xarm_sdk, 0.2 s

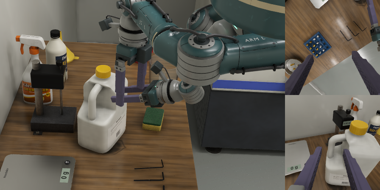R 399 -130 1147, 84 -39 -37, -42 -91 0, 44. L 370 70 1294, 0 0 -100, -53 -85 0, 80. Camera 384 971 1905, -4 -82 -57, -100 1 6
right.set_servo_cartesian([398.6, -130.4, 1147.0, -179.6, -68.0, -25.3])
right.set_gripper_position(467)
left.set_servo_cartesian([370.3, 70.2, 1293.7, -180.0, 0.1, -32.2])
left.set_gripper_position(850)

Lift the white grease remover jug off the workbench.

right.set_servo_cartesian([398.6, -130.4, 1126.0, -179.6, -68.0, -25.3])
left.set_servo_cartesian([370.3, 70.2, 1271.7, -180.0, 0.1, -32.1])
